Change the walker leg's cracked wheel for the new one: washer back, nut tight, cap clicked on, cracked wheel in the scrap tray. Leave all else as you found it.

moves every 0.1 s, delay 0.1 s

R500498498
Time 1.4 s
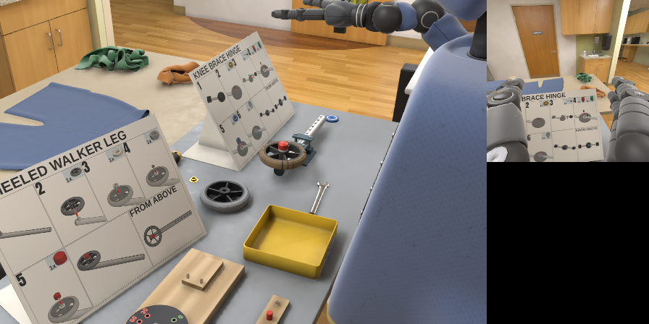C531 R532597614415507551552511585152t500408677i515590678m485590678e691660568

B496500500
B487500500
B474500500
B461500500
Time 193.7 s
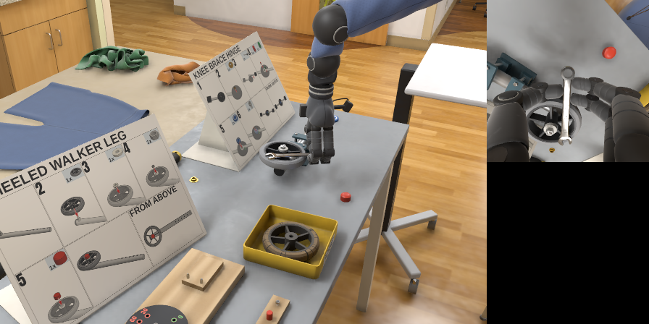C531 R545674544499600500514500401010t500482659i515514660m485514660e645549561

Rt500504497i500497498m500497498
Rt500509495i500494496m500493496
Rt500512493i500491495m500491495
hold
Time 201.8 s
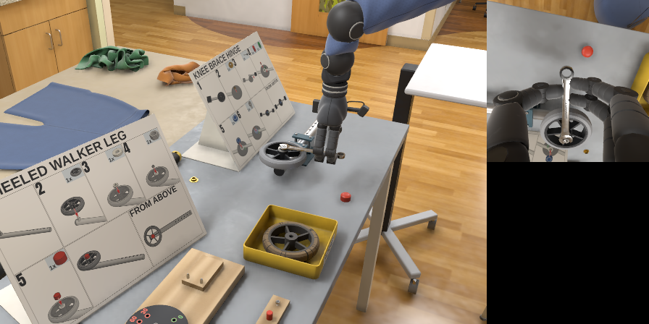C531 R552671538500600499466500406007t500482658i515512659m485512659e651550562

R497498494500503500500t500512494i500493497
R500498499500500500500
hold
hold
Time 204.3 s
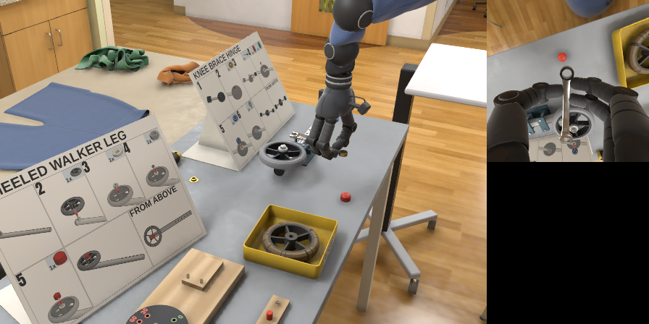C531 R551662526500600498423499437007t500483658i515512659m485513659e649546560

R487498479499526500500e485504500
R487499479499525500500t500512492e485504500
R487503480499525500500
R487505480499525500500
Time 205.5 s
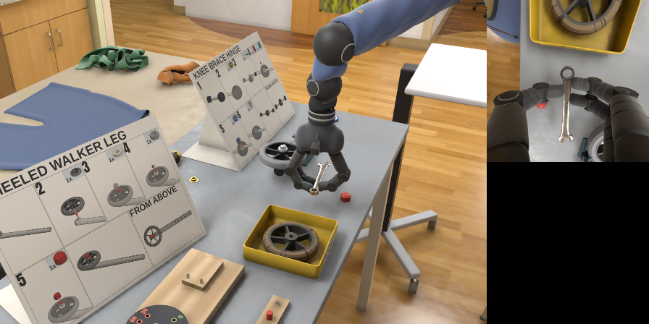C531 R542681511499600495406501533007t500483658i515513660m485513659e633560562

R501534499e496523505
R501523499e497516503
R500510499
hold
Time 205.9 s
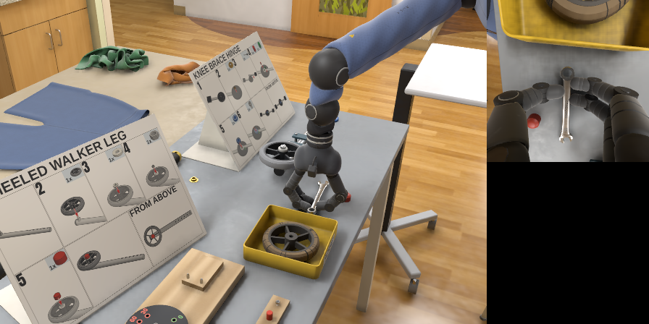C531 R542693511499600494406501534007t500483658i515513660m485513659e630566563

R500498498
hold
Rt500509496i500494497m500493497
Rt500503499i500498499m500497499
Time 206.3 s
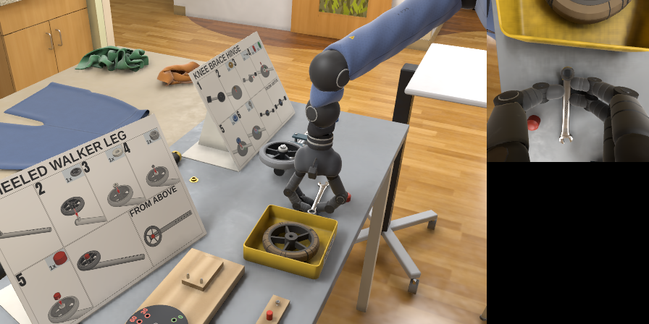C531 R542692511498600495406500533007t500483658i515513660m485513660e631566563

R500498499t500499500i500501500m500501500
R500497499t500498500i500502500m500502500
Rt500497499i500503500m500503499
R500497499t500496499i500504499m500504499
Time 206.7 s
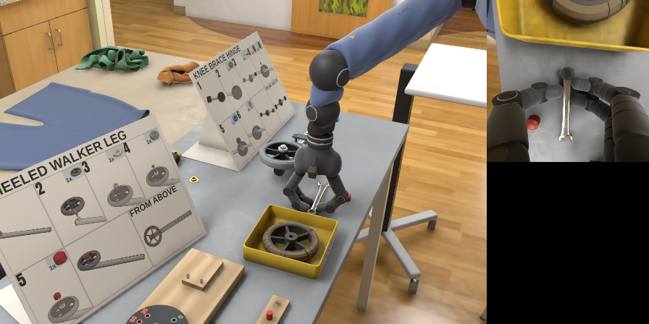C531 R542692511498600495406500533012t500480658i515515660m485515660e631566563

R500497499t500488501i500513500m500512500
R500497498t500485502i500517500m500517501
R500495498t500489502
R500485499
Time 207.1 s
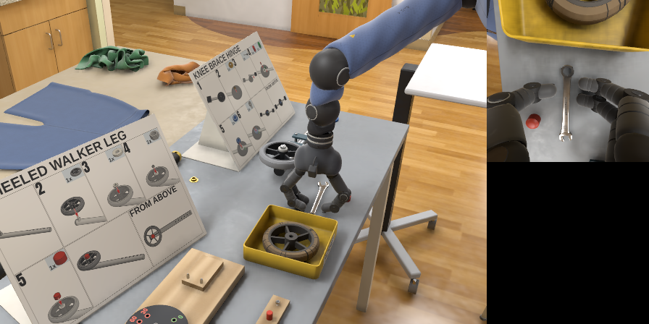C531 R541691511498600495406500533042t500466660i515531660m485531660e631565563

R501473499
R501465499500495500500e508481496
R500462499501490500500t500500499e507477495
R499464499501485500500e504478494
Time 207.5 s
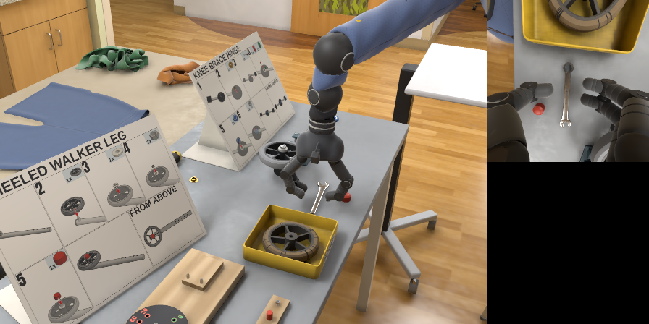C531 R542679511498600495404499527046t500465660i515533660m485533660e634558562

R501467499501481500500
R504470501501479500500
R509472503501479500500
R515478506501479500500
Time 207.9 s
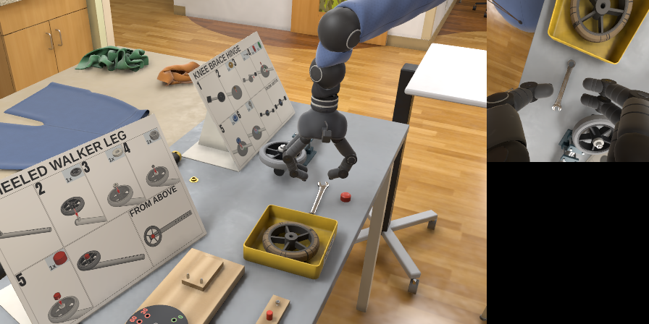C531 R544666512499600496400499498046t500465659i515533660m485533660e638550560

R520484509501479500500e524491500
R524490512501480500500e528494501
R526495512501480500500e529499502
R526500512501479500500e528503503
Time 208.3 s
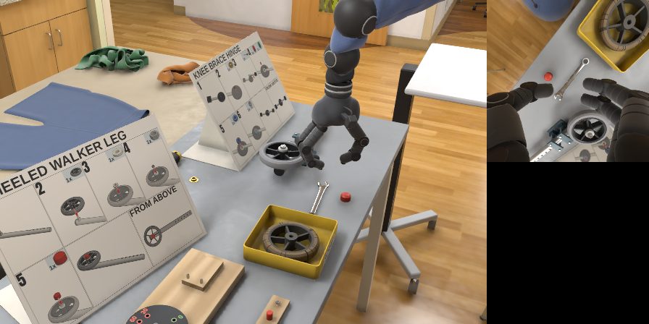C531 R553662517499600497405498469046t500465659i515533660m485533660e649547561

R525504512501479500500
R522509510501479500500
R519516508501480500500
R513522505502480500500
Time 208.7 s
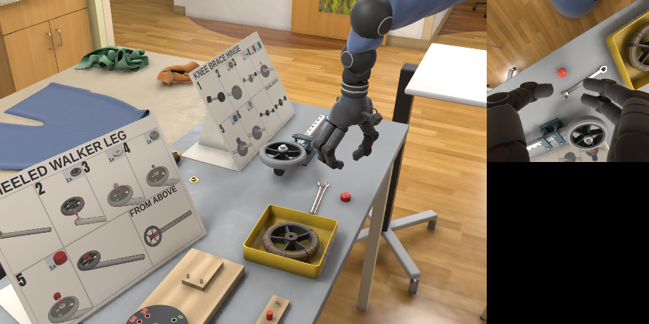C531 R563667523499600498421498438046t500465659i515533660m485533660e659550563

R507526502502479500500e500512504
R503528500501479500500e494511503
R501528499501481500500
R501527498501486500500
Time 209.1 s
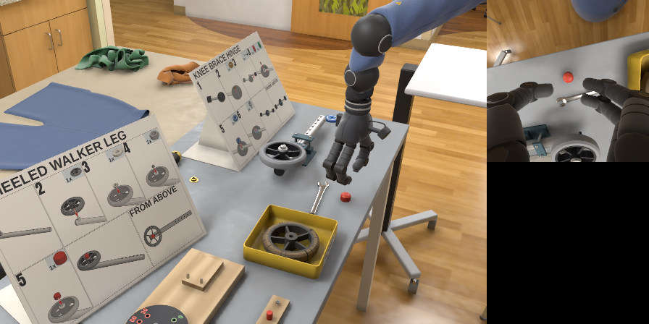C531 R564680523500600500442500418046t500465659i515533660m485533660e657555564

R501525498501492500500
R500514499
hold
hold
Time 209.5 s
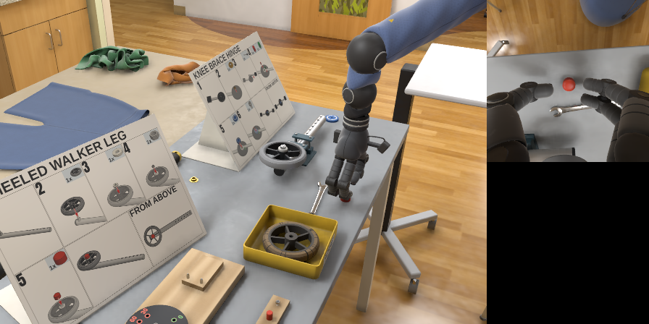C531 R564685523500600500446500416046t500465659i515533660m485533660e654559565

R500498498
hold
hold
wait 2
R500507499i500499500m500499499
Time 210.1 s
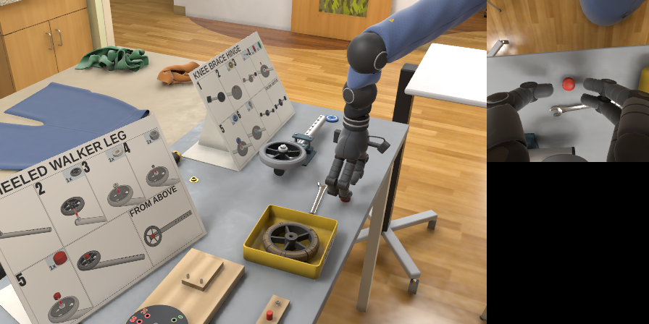C531 R564685523500600500446500416046t500465659i515533660m485533660e654559565

R499515500t500503499i500497499m500496499
R499518499t500501500i500499500m500499500
R499514499t500504498i500497499m500497499e497507502
R500507499t500501500i500500501m500500501
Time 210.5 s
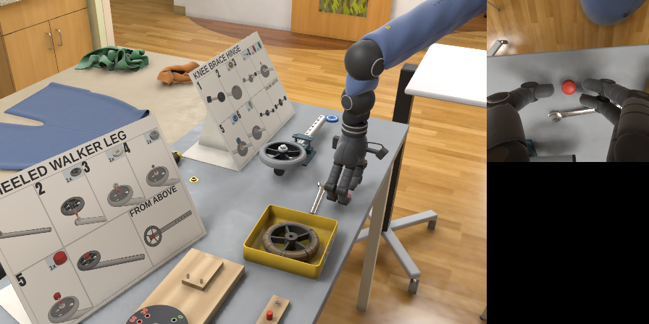C531 R564691524500600500446500416042t500466658i515532659m485531660e652562566

hold
Rt500499501
hold
Rt500504500i500496500m500495500
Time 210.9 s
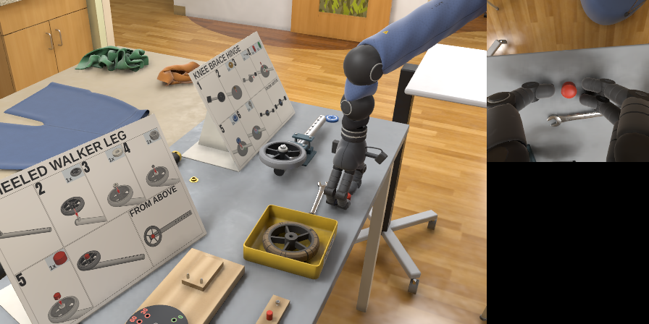C531 R564692524500600500446500416041t500467659i515532660m485531660e652562566

Rt500506500i500495500
Ri500495500m500495500
Rt500503500i500495500m500495500
Rt500502500i500495500m500495500
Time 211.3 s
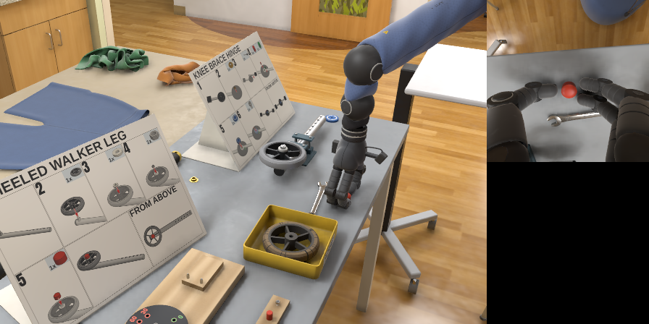C531 R564692524500600500446500416030t500473659i515526660m485525660e652562566

Rt500502500i500495500m500495500
Rt500503500i500495500m500495500
Rt500504500i500495500m500495500
Rt500504500i500495500m500495500
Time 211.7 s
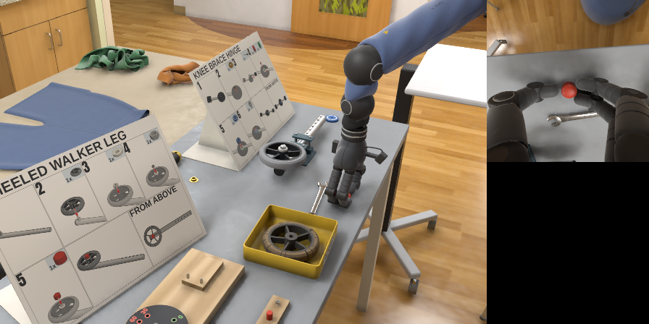C531 R564692524500600500446500416021t500476659i515520660m485519660e652562566

Rt500504500i500495500m500495500
Rt500499500i500495500m500494500
Rt500501499i500499499m500498499
Rt500505496i500497497m500497497
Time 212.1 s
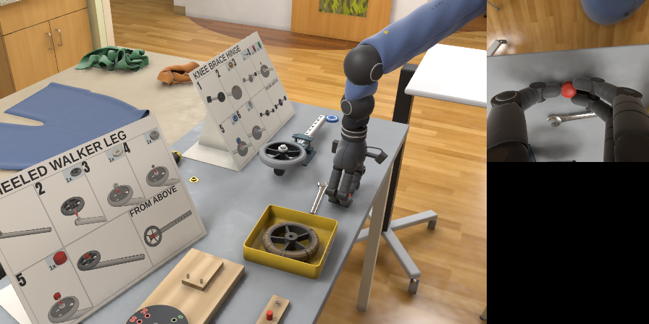C531 R564692524500600500446500416016t500476659i515516661m485515661e652562566

Rt500510495i500495496m500495496
Ri500494496m500494496
Rt500509497i500492497m500492497
hold
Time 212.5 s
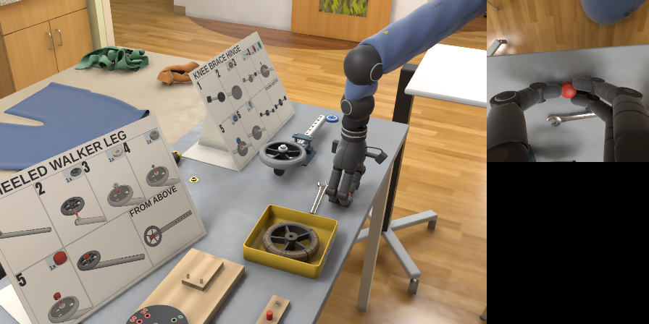C531 R564692524500600500446500416014t500479657i515517660m485516660e652562566

Ri500491496m500492496
hold
R500497498
R500487498501500501500
R500475499502500502500
R501462499504500504500
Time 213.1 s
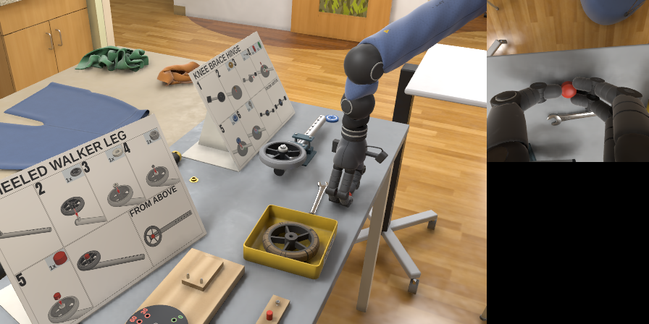C531 R564689524499600501446500416014t500479658i515517660m485516660e654560565

R500454498505500505500e521479494
R498450500505500505500e519476492
R493451503504500504500e514477492
R481461511503500502500e500483494
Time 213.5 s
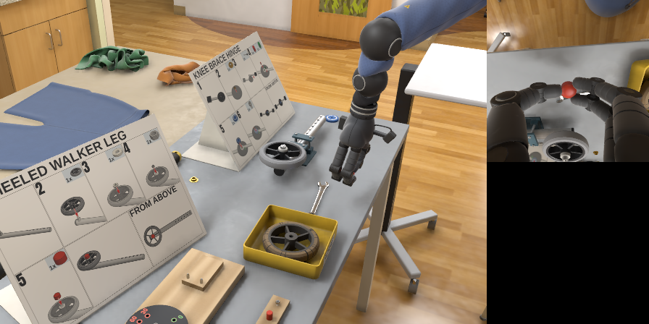C531 R562668524491599508446502416014t500479658i515517660m485516660e662550563

R468473519502500501500e487488496
R459487525500500500500e476495498
R457494527499500499500e470499499
R457499528498500497500e464499498
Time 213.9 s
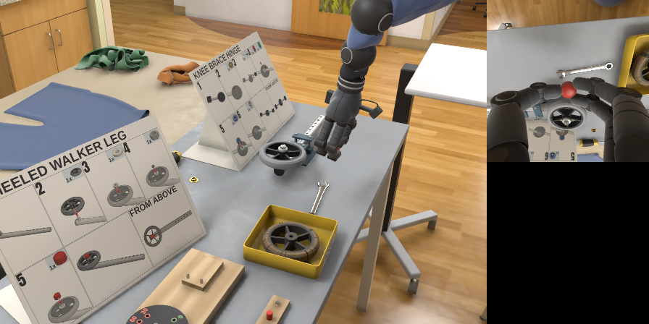C531 R547661534491599508446502416014t500479658i515517660m485516660e653546561

R457499528497500496500
R457499527496500496500
R460501524496500496500
R470505519497500497500e464505495
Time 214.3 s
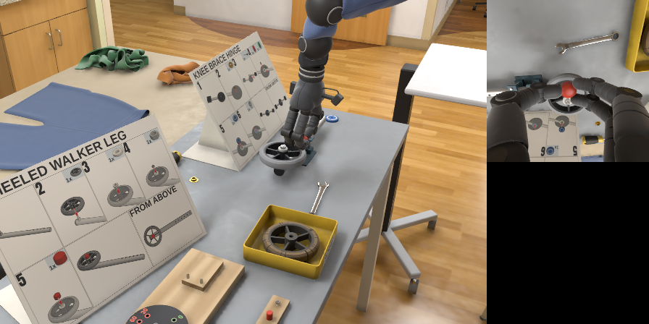C531 R529661545498600502446500416014t500479658i515517660m485516660e635547558

R481509512498500498500
R491506505
hold
hold
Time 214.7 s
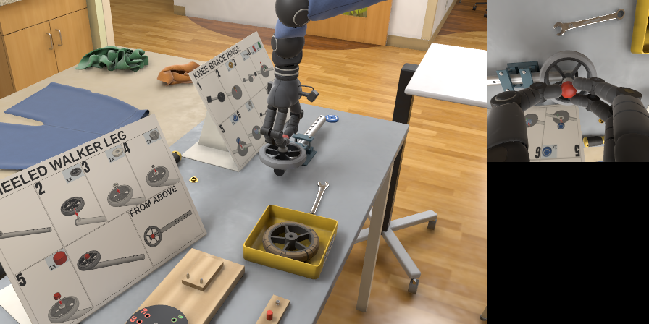C531 R524664548500600499446499416014t500479658i515517660m485516660e628548557

hold
hold
hold
hold
R500502499
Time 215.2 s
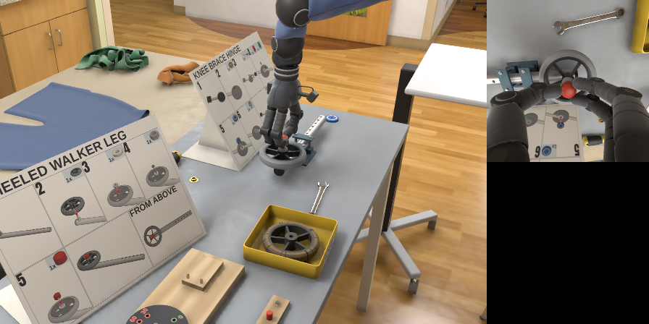C531 R523664548500600500446500416014t500479658i515517660m485516660e628548557

R500506499
R500507499
R500505499
R500504499
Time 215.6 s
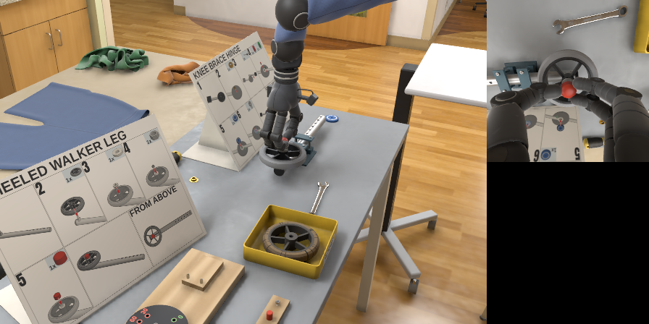C531 R523667548500600500446500416014t500479658i515517660m485516660e628550558

R500503499
R500504499
R500505499t500508498i500491495m500491495
R500504499
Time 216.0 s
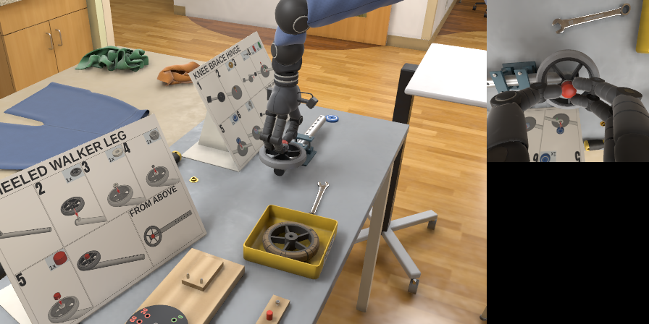C531 R524669548500600500446500416014t500479658i515517660m485516660e627551558

R500505499
hold
R500504500500500499500
hold
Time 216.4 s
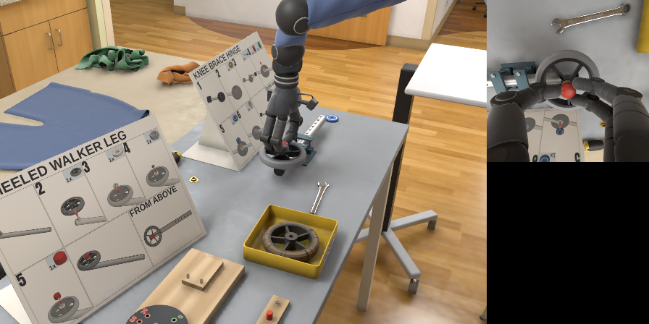C531 R524669548499600500446499416014t500479658i515517659m485515660e627551558

hold
R500502500
R500500500
R500498500
R500496500
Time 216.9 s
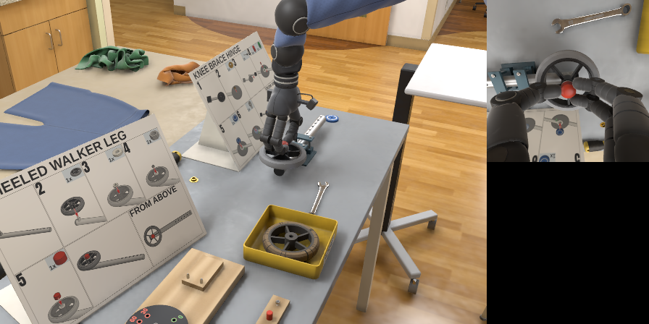C531 R524669548500600500446500416014t500479658i515517660m485515660e627551558

hold
hold
R499499499
R499501499
R499503500
